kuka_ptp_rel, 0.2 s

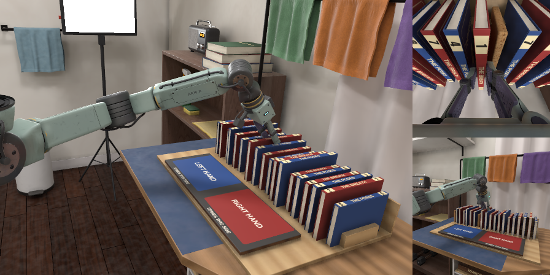R joints -38 89 69 72 -64 -80 -31, 975 47 147, 57 1 -82, 0 100 1, 19. Torso joints 604. Base. Camera 339 -748 526, 42 83 -36, 90 -43 5

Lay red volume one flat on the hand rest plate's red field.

PTP_REL {A1 0.20, A2 -0.27, A3 0.13, A4 -0.43, A5 0.22, A6 0.32, A7 0.21}
